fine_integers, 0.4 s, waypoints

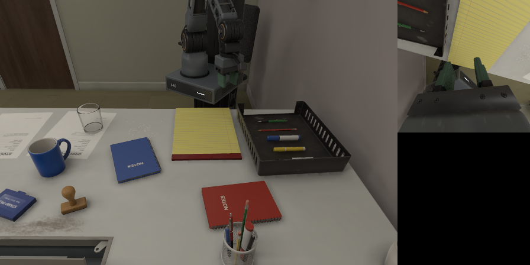R 303 325 215, 0 -1 -100, 91 -42 0, 41. Camera 1138 759 629, -68 -46 -57, -56 83 0
30275,32481,21519,26439,16849,-85,4148

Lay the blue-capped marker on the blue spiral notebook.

28043,42537,17280,22113,22286,-10,4148
